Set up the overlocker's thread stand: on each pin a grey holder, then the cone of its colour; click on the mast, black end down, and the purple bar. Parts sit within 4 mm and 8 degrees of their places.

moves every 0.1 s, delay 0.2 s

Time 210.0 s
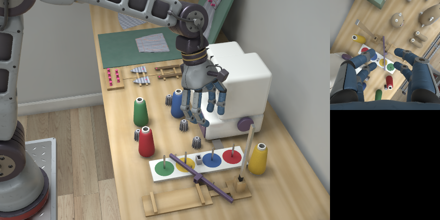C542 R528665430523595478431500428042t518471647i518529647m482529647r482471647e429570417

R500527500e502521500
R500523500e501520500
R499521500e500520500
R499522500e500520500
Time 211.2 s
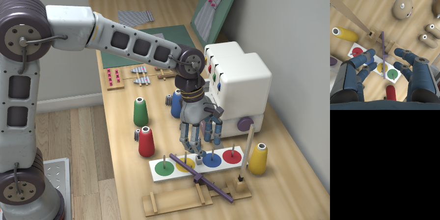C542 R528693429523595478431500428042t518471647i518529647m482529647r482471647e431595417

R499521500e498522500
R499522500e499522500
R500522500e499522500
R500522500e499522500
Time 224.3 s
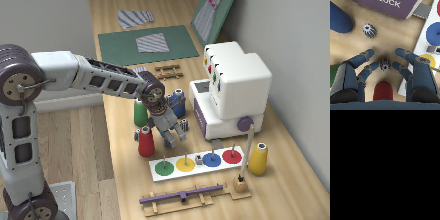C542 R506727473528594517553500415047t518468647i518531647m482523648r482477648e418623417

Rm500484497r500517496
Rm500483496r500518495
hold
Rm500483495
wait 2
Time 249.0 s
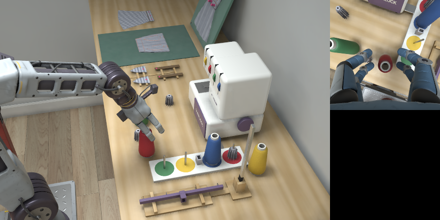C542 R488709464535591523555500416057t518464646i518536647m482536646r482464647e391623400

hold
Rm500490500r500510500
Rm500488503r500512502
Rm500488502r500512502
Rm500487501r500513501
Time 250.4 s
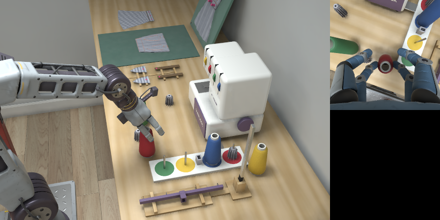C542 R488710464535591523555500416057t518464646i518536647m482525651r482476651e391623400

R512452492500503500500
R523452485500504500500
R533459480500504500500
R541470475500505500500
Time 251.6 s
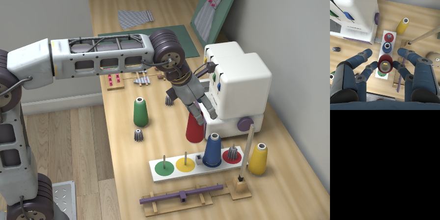C542 R529677449538591518541501409057t518464646i518536647m482525651r482475651e414622411

R552508516500505499500
R540525512500504500500
R527537508500503499500
R513536504500502499500
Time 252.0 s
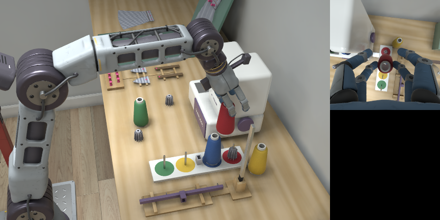C542 R551675454539591515535500406057t518464646i518536647m482525651r482475651e436627418

R505527502
R500514500
hold
hold
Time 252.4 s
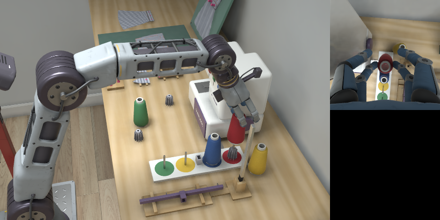C542 R558689457540591514532500405057t518464646i518536647m482525651r482475651e443629420

hold
R500508500
R500518500
R500528500
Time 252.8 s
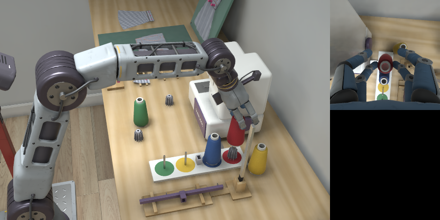C542 R558690457540591514532500405057t518464646i518536647m482525651r482475651e442629420

R499532500
R499530501
R500523501
R500515500
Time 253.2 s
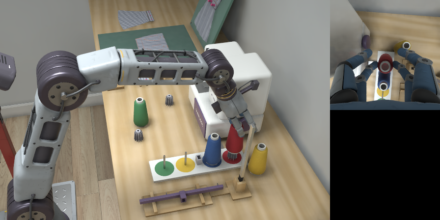C542 R558700457540591514532500405057t518464646i518536647m482525651r482475651e443630421

R500509499
R500503500
R500501500
hold
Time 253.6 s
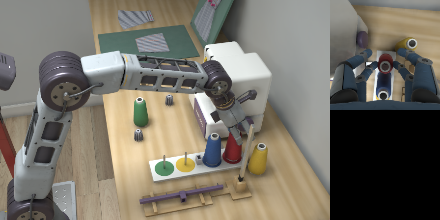C542 R558707457540591514532500405057t518464646i518536647m482525651r482475651e444630421

hold
Rm500491498r500509498
Rm500499500r500501500
Rt500499500i500501500m500501500r500499500
hold
Rt500498500i500502500m500500499r500499500
Rt500498500i500502500m500501499r500499499
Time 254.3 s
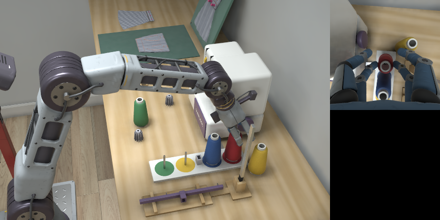C542 R558707457540591514532500405057t518464646i518537647m482527651r482474651e444630421

Rt500495500i500506500m500504499r500495499
R500499500t500494500i500506500m500503497r500497497
Rt500496500i500504500r500498497
R500498500t500502500i500498500m500501497r500498497
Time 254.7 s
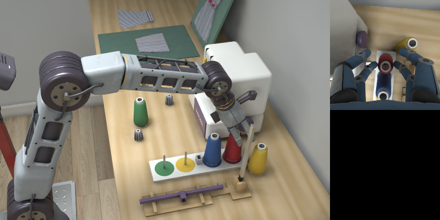C542 R558708457540591514532500405065t518460646i518540647m482529650r482471651e444630421

R500490500t500507500i500493500r500498498
R498479500t500510500i500490500
R487472501500499500500t500505500i500495500
R473472503500497500500t500505500i500495500
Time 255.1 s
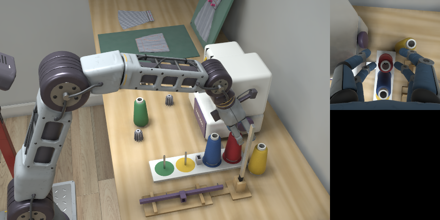C542 R558705457540591514532500405061t518462647i518539647m482530647r482470647e444630421

R457481504500496500500i500495499m500496499r500504499
R448493506500495501500t500511498i500484496m500484496r500516496
R443501506500494501500t500501500i500498500m500501500r500499500
R443504506500493501500
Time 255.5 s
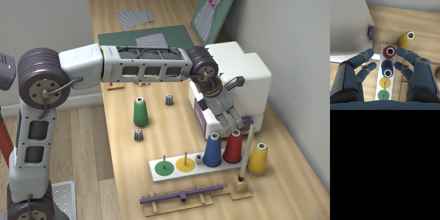C542 R545696458540591515536500407047t518469646i518531646m482528646r482471646e434626418

R443506506500492500500
R445508508500492501500
R446509514500492501500
R449510521500492501500
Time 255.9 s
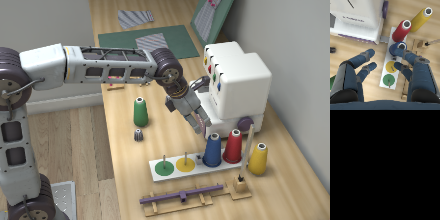C542 R522697460538590519545500411045t518469646i518530647m482530646r482470646e414622413

R456510531500491501500
R465511540500491501500
R478511548500492501500
R489510553500492501500
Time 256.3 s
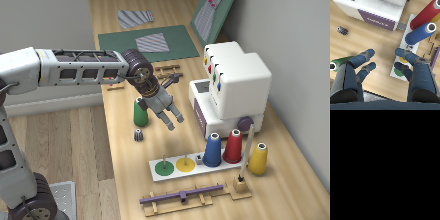C542 R502701469535591523555500417045t518469647i518530647m482531646r482469647e401622407

R501510555500492501500
R508508556500491500500
R513508555500492500500
R515509555501492500500
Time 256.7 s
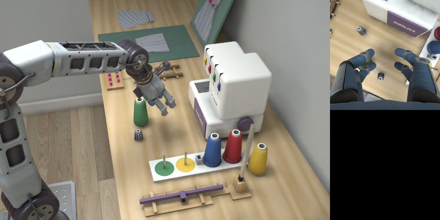C542 R498705490532591526564500423045t518469647i518530647m482531646r482469647e408622412

R516511554501493500500
R516513553501493500500
R514518549500494500500
R512523542500495500500
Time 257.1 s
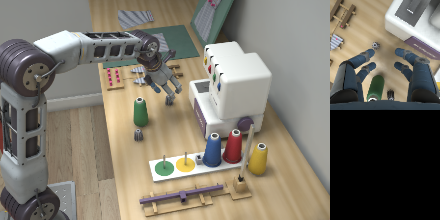C542 R503709513529591529572500430045t518469647i518530647m482531646r482469647e421625426

R508524527
R504522511501499500500
R500513501
R500506499
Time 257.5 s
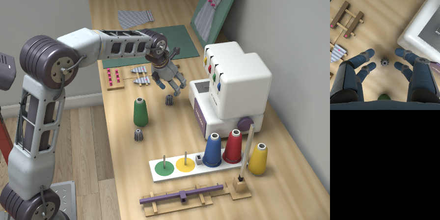C542 R507718528527592530576500435045t518469647i518530647m482531646r482469647e431630440

hold
hold
R499507500
R499514501
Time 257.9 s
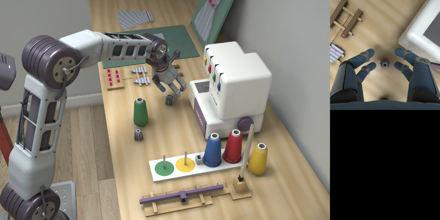C542 R507721528526591531576500435045t518469647i518530647m482531646r482469647e432631441

R499516501
R500513500
R500508500
hold
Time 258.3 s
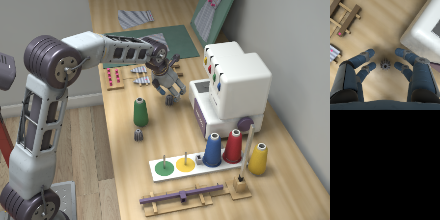C542 R506726528527591531576500435045t518469647i518530647m482531646r482469647e433631442

R500500500
hold
Rm500491500r500510500
Rm500489502r500512502
Rm500488502r500512502
Rm500487500r500513500
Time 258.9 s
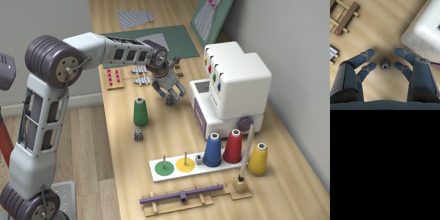C542 R506727528527591531576500435045t518469647i518530647m482529646r482471647e433631443

Rm500485498r500515498
Rm500483497r500518496
Rm500483496
hold
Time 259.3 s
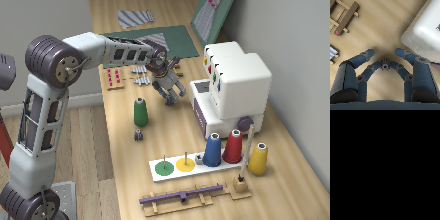C542 R506727528527591531576500435045t518469647i518530647m482520650r482481650e433631443

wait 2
R500491497
R500481492500501500500
R498475475500504500500
R497479458500507500500
R496481447500509500500
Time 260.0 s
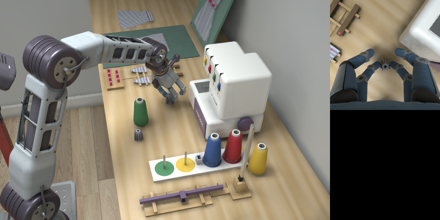C542 R506723527527591531576500434045t518469647i518530647m482520650r482481650e432630441

R496484445500510500500
R496485444500511500500
R496487444499511500500
R496488444499512500500
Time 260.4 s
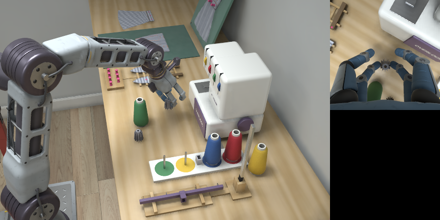C542 R506715507530591528567500426045t518469647i518530647m482520650r482481650e423625427

R496487444499512500500
R496487444500512500500
R496488444499512500500
R496489443499511500500
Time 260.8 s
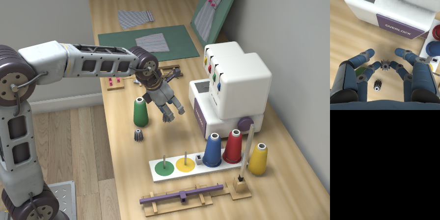C542 R505710484534591523555500416045t518469647i518530647m482520650r482481650e412622415

R496490443499511500500
R496492445500509500500
R496496450499508500500
R497504465499505501500
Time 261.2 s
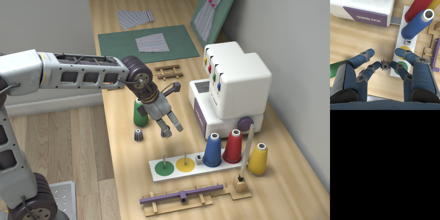C542 R504705461538591517541500409045t518469647i518530647m482520650r482481650e400622407

R499510481499503501500
R500509493
hold
hold
